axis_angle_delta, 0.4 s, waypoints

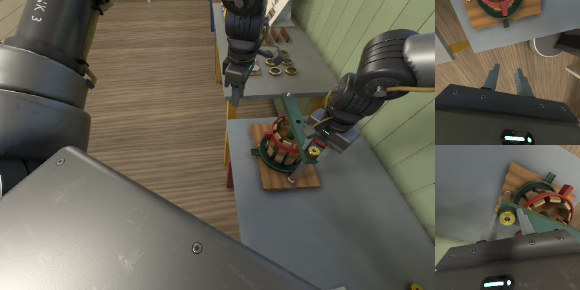R 505 -77 230, 0 0 -100, 40 92 0, 39. L 519 182 312, 0 -1 -100, -99 -10 0, 34. Base. Camera 114 34 683, 50 27 -82, 47 -88 0

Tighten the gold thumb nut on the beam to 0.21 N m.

right position: 0.0 -0.1 0.1; rotation: 0.00 0.00 1.00 52.3
left position: 0.0 0.0 0.0; rotation: 0.73 0.58 0.37 0.2
base: 0.0 0.0 0.0
